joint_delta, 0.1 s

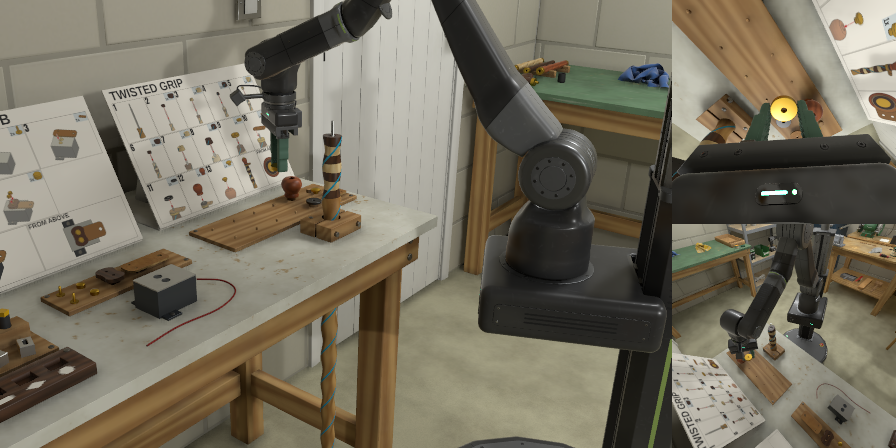R joints 11 45 71 0 63 -45, 613 -177 112, 1 0 -100, 55 -83 1, 35. Torso joints 422. Base. Camera 169 1306 600, 20 -91 -37, -98 -22 2

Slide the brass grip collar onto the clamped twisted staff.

R494445506501555481490 B500500500
